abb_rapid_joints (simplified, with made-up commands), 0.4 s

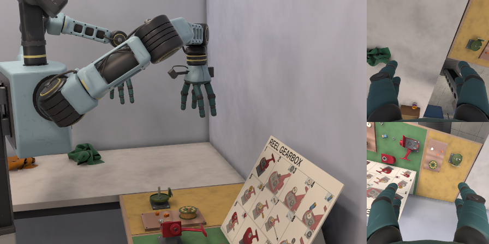R joints 126 23 -115 83 -57 86 142, 503 -90 363, 0 0 -100, 0 100 0, 112, tips 19 -66 131, 19 66 131, -19 66 131, -19 -66 131. L joints -9 132 0 103 -50 72 -80, 427 413 329, 0 0 -100, 0 -100 0, 112, tips 19 66 131, 19 -66 131, -19 -66 131, -19 66 131. Torso joints 764. Base. Camera -181 -1490 679, 40 89 -22, 91 -42 -3
T_ROB_R: MoveAbsJ [125.5,22.7,-115.2,83.0,-56.6,85.6,141.6], v10, fine, tool0;
T_ROB_R: g_MoveTo 111.7;
T_ROB_R: Set_thumb [18.6,-65.8,131.2];
T_ROB_R: Set_index [18.6,65.7,131.2];
T_ROB_R: Set_middle [-18.6,65.7,131.2];
T_ROB_R: Set_ring [-18.6,-65.7,131.2];
T_ROB_L: MoveAbsJ [-9.2,132.4,0.0,102.9,-50.0,72.2,-80.0], v10, fine, tool0;
T_ROB_L: g_MoveTo 111.7;
T_ROB_L: Set_thumb [18.6,66.1,131.0];
T_ROB_L: Set_index [18.6,-66.2,131.0];
T_ROB_L: Set_middle [-18.6,-66.2,131.0];
T_ROB_L: Set_ring [-18.6,66.2,131.0];
Set_torso [763.8];
Set_base [0.0,0.0,0.0];

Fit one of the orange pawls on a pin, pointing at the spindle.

T_ROB_R: MoveAbsJ [126.0,23.6,-115.2,84.2,-56.7,85.4,141.9], v150, fine, tool0;
T_ROB_L: MoveAbsJ [-8.3,132.6,-0.2,103.9,-50.0,72.2,-79.4], v150, fine, tool0;
Set_base [32.2,33.2,0.1];
